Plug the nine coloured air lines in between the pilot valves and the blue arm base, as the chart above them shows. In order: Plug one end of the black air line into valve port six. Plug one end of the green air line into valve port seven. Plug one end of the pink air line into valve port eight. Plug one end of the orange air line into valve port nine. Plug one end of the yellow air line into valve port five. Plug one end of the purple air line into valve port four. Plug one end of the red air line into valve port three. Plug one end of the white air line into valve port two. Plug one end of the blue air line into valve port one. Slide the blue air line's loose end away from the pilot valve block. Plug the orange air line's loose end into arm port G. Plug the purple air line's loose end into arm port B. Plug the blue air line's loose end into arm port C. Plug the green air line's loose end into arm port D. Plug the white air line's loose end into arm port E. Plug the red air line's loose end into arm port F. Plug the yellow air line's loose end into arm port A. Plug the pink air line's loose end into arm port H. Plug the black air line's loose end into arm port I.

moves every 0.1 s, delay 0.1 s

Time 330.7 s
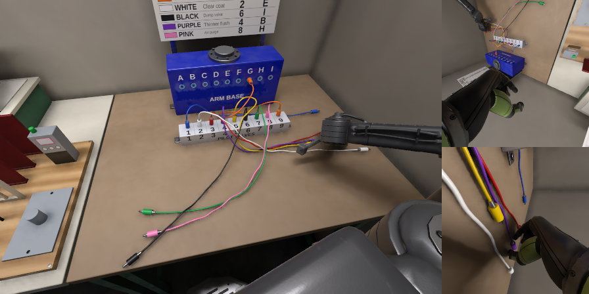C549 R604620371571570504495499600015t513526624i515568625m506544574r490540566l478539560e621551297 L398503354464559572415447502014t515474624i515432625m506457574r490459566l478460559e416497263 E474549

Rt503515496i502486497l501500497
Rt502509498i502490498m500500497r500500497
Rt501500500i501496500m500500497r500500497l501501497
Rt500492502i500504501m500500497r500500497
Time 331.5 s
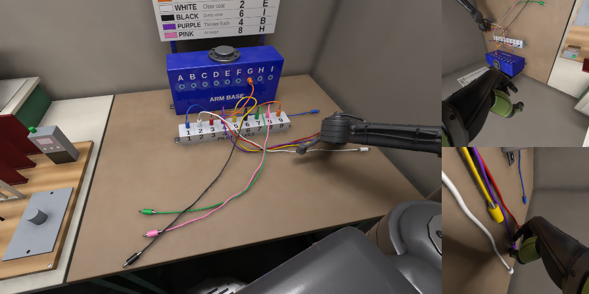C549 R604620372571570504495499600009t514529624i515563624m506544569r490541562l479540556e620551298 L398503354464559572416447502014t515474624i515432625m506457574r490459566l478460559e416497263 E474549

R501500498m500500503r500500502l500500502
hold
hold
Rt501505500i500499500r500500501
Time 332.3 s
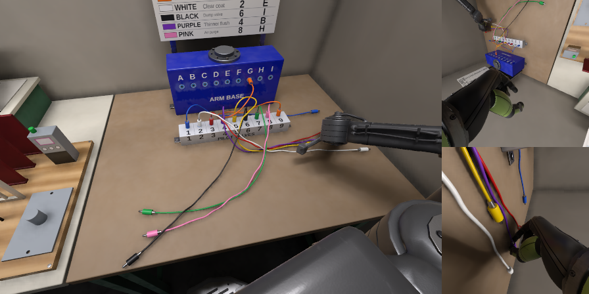C549 R604620371571570504495500600000t515536623i516560624m506543570r490541563l478540557e620551297 L398503354464560572416447502014t515474624i515432625m506457574r490459566l478460559e416497263 E474549

Rt503521491m500500497r500500497l501501498
Ri500478490m500500497l501501498
Rt506519492m500500497r500501497l500500498
Rm500500497l500500498
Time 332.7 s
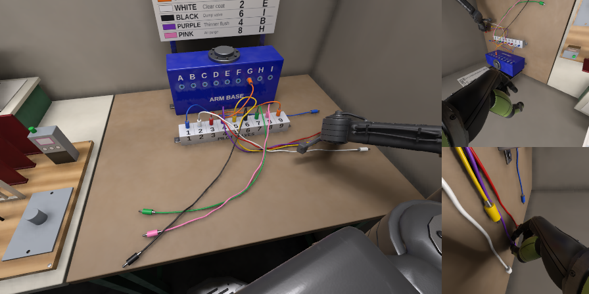C549 R604619372571570504495499600000t512538622i521559624m506543567r490541559l479541554e621551297 L398503354464559572416447502014t515474624i515432625m506457574r490459566l478460559e416497263 E474549

hold
Rt508520491m500501498r500501498l500501498
Rt507515494i500482492
Rt502505498i499494498m500500501r499500500l500500501
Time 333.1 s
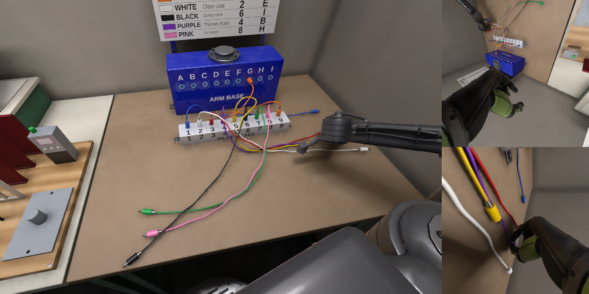C549 R604619372571570504495499600000t512538622i520559624m506544564r490542557l478541552e621551297 L398503354464559572416447502014t515474624i515432625m506457574r490459566l478460559e416497263 E474549

R499503498t499499500i500501500r500499501
Rt499498500i501503500
R500502498t500498500i501504501
hold
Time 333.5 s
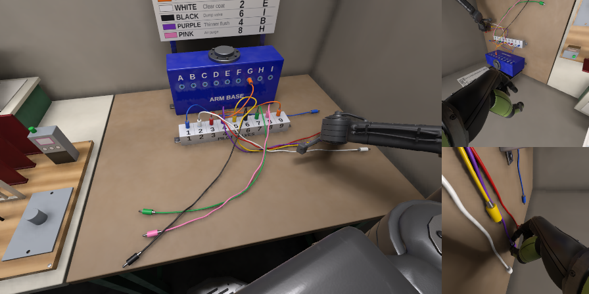C549 R604619372571570504495499600002t512534623i519560623m506544565r490541558l478541553e621551297 L398503354464559572416447502014t515474624i515432625m506457574r490459566l478460559e416497263 E474549

Rt504501501i497504501m500500509r500499508l501498506
Rt504512497i498494498m500500507r500499506l501498505
Rt505522493i500484494m500500502r499501502l500500501
Rt503523491i502480492m500500497r500500497l501500497
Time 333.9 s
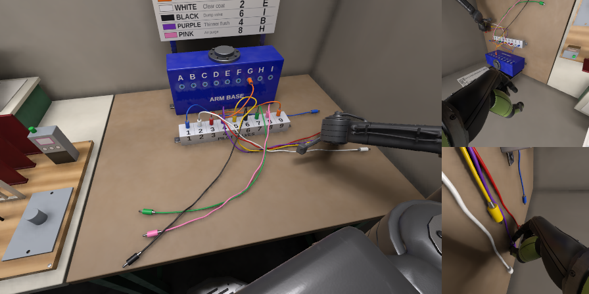C549 R604620371571570504495500600001t514536623i517560623m506543572r490540564l479539558e621551297 L398503354464560572416447502014t515474624i515432625m506457574r490459566l478460559e416497263 E474549

Rt502522491i503479491r500500497
Rt503522491i504479491m500500497r500500497l501501498
Rt503523491i504479491m500500497r500501497l500500498
Rm500500497l500500498
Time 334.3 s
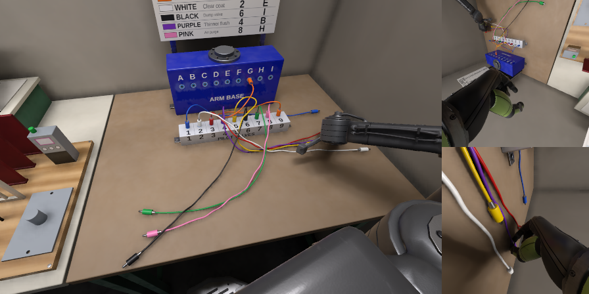C549 R604620371571570504495500600000t513537623i516559623m506543568r490541560l479540554e620551297 L398503354464559572416447502014t515474624i515432625m506457574r490459566l478460559e416497263 E474549

Ri504478491m500500497r500501498l500500498
hold
Rt503519492i504481492m500501498r499501498l500501499
R501499498t502515494i503485494
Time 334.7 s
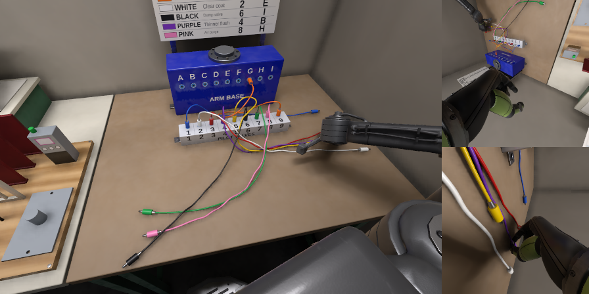C549 R604620371571570504495500600000t513538623i516559624m507544564r490542557l479540552e621551297 L398503354464559572416447502014t515474624i515432625m506457574r490459566l478460559e416497263 E474549

Rt501505498i501495498m500500501r500500501
Rt500499500i499501500l500499501
Rt501497500i499503500
R500499499t500496500i499505500
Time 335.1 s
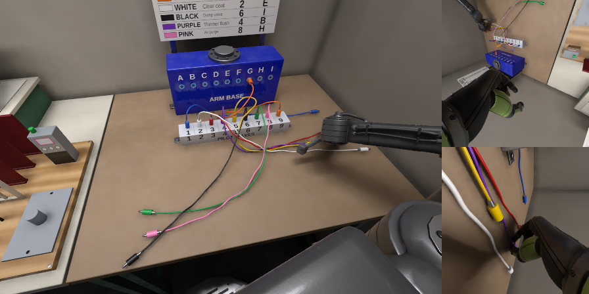C549 R604620371571570504495500600002t512536623i516560624m507544565r490542558l478540552e621551297 L398503354464559572416447502014t515474624i515432625m506457574r490459566l478460559e416497263 E474549

hold
Rt500498500
Ri500502501
Rt503502501i500502502m500500509r500499508l501499507
Ri500501501
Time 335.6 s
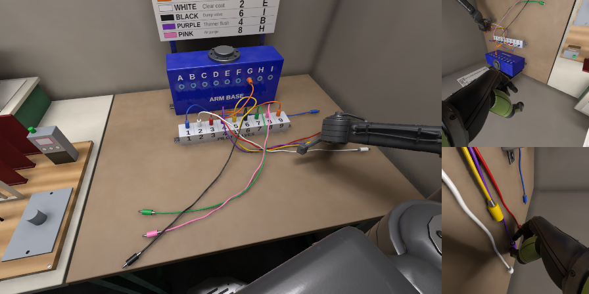C549 R604620371571570503495500600007t512532623i515565624m507544565r490542558l478540553e620551297 L398503354464560572416447502014t515474624i515432625m506457574r490459566l478460559e415497262 E474549

Ri500499501
Rt501503500i500497500
Rt500503500
Rt500503500i500496500
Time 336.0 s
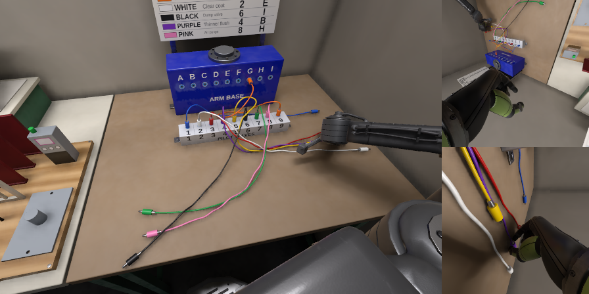C549 R604620371571570504495500600005t515534624i515565625m507544574r490541566l479539559e621551297 L398503354464559572416447502014t515474624i515432625m506457574r490459566l478460559e415497263 E474549

Rt500503500i500496500
Rt500502500i500495500
Rt501508497i501491497m500500499r500500499l500501499
Rt502519493i503481493m500500497r500500497l500500498
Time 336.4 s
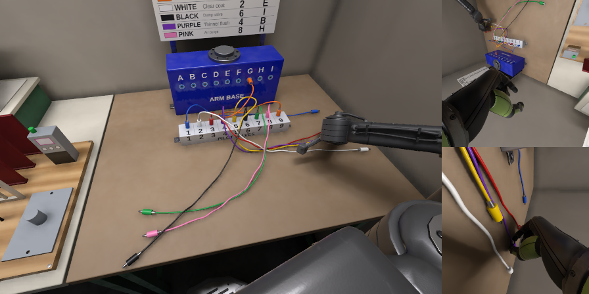C549 R604620371571570504495500600002t515536624i515563626m507544574r490541566l479539560e621551297 L398503354464560572416447502014t515474624i515432625m506457574r490459566l478460559e416497263 E474549

Rt504527488i505474488l501500497
Rt503525488m500500497r500500497l501500497
Rt503526488i505473488m500500497r500500497
Rm500500497l500500498
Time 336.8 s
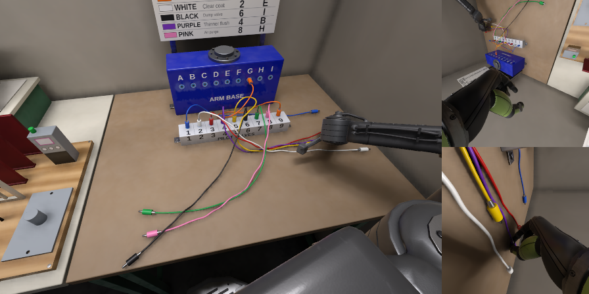C549 R604620371571570504495500600000t515539624i515561625m507544571r490541563l479539557e621551297 L398503354464559572416447502014t515474624i515432625m506457574r490459566l478460559e415497262 E474549

Rt503525489m500500497r500500497l500500498
R500499498
R499494498m500500497r500501497l500501498
R499488499
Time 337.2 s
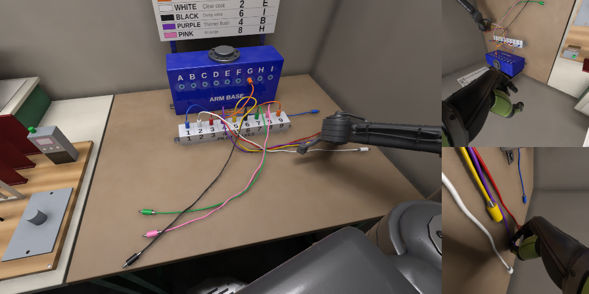C549 R604620371571570504495500600000t515539624i516561625m507544567r490541560l479539554e621551297 L398503354464559572416447502014t515474624i515432625m506457574r490459566l478460559e416497262 E474549

R498478500t503522490i504476490m500500497r499501498l500501498
R494469499501498500500t502514495i502484494m500500497r499501498
R486461500501494500500t501511496i502488496m500501498l500501499
R477457501501491501500r500501499l500501499
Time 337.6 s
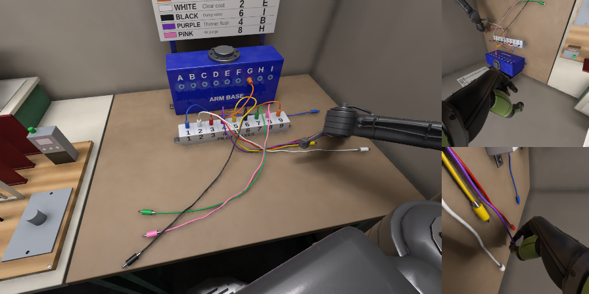C549 R603612371571570505494499600000t515539624i515561625m507544564r490542557l479540552e622550294 L398503353464560572416447502014t515474624i515432625m506457574r490459566l478460559e415497262 E474549

R471455502501489502500r500501499l500501499
R467454503501488502500
R466454503502487502500
R466454502502486501500
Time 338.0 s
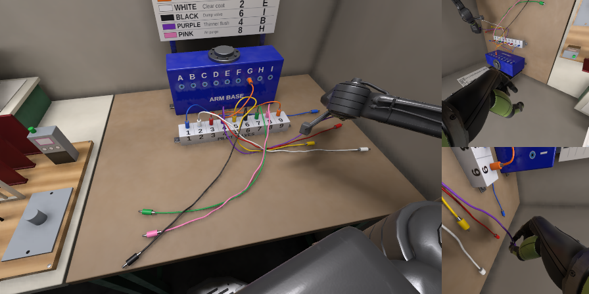C549 R591593373568572517478498598000t515538624i515561625m507545563r490543556l478542551e623550292 L398503354464559572416447502014t515474624i515432625m506457574r490459566l478460559e415497263 E474549

R466455502501486501500
R465458503501486502500
R462468503502485503500
R459479503502484503500
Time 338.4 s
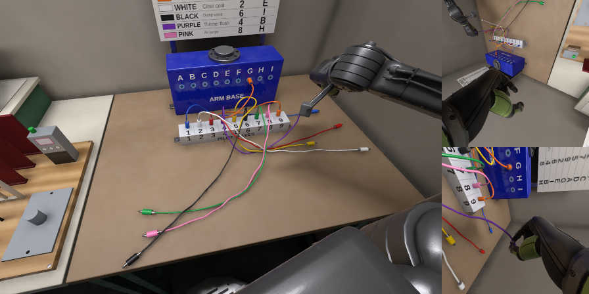C549 R577575375561573532458495591000t515538624i515561625m507545563r490543556l478542551e621549296 L398503354464560572416447502014t515474624i515432625m506457574r490459566l478460559e415497263 E474549

R456489504502482502500
R454495504502481502500
R453499504503480503500t502513496i502486496
R453500504503480503500
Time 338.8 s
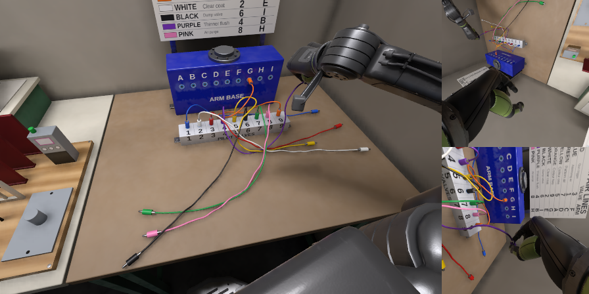C549 R558569377548573548437491577000t515538624i515561625m507545563r490543556l478542551e617548303 L398503354464560572416447502014t515474624i515432625m506457574r490459566l478460559e416497262 E474549

R453499504502481503500t502516494i503483494e490494515 Le500500500
R453499504502481503500t502518493i503481492
R454498505502480503500t503521491i504478491
R454501504502480503500t503524490i504476490
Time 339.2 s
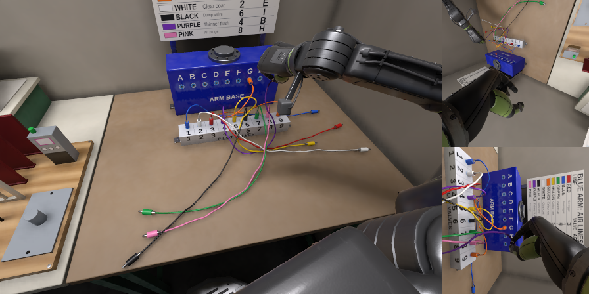C549 R537569380529573562418485555000t515538624i515561625m507545563r490543556l478542551e613546310 L398503353464559572416446502014t515474624i515432625m506457574r490459566l478460559e415497262 E474549

R454501505502481503500t504526488i505474488
R454503505502481503500
R454509505502480503500t507524489i497474487
R454516505503480503500t511525489i502474488e481500518
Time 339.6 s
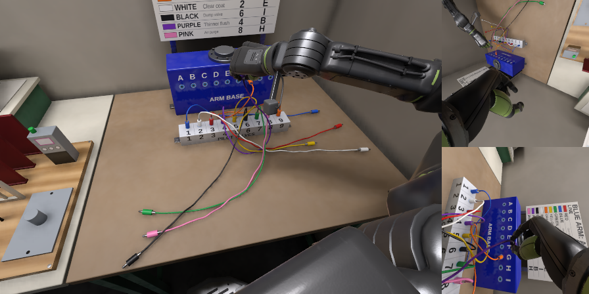C549 R516570383507572569406481530000t510540623i519560625m507545563r490543556l478542551e606545317 L398503353464559572416447502014t515474624i515432625m506457574r490459566l478460559e416497262 E474549

R454522505503480503500
R454524505502480503500
R456526506502482503500t504520490
R460525508502483503500
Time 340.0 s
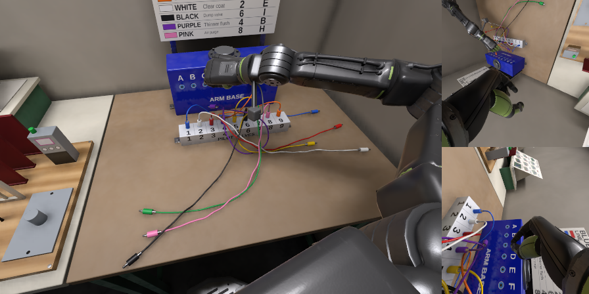C549 R495579386484570570403477501000t514545622i517553623m507545563r490543556l478542551e597546325 L399503353464559572416447502014t515474624i515432625m506457574r490459566l478460559e415497262 E474549

R470521512501487502500t502498503i499503503m499499511r500497510l501497509
R481514516501493501500t503498503
R491508513501497501500i500501502
R497504508i501496500m500500503
